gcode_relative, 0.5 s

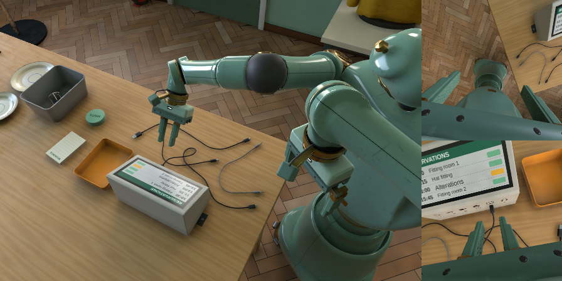R 573 -346 122, 46 33 -82, 58 -82 -1, 28. L 408 59 353, 0 0 -100, 0 -100 0, 110. Camera 700 278 924, -24 -56 -80, -90 44 -3

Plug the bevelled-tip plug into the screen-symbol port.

M2
